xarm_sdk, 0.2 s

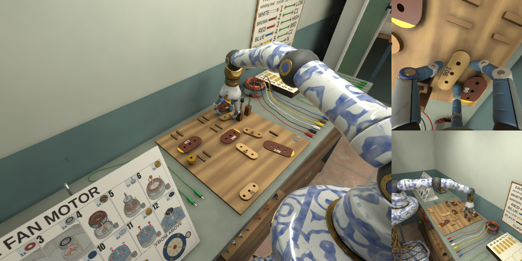R 583 -377 30, 1 1 -100, 92 -39 0, 60, tips 0 -38 146, 33 19 147, -33 19 146. Base. Camera 231 378 632, 43 -62 -65, -82 -58 0
arm.set_servo_cartesian([583.4, -377.3, 30.1, 179.9, -0.9, 66.9])
arm.set_gripper_position(359)
arm.move_thumb(0.0, -37.8, 146.3)
arm.move_index(33.1, 19.1, 146.7)
arm.move_middle(-32.8, 19.2, 146.3)
base.move(0.0, 0.0, 0.0)

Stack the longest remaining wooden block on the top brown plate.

arm.set_servo_cartesian([583.5, -377.3, 22.8, 179.8, -0.8, 66.9])
arm.set_gripper_position(360)
arm.move_thumb(0.0, -38.1, 146.3)
arm.move_index(32.9, 18.8, 146.6)
arm.move_middle(-33.1, 19.4, 146.4)
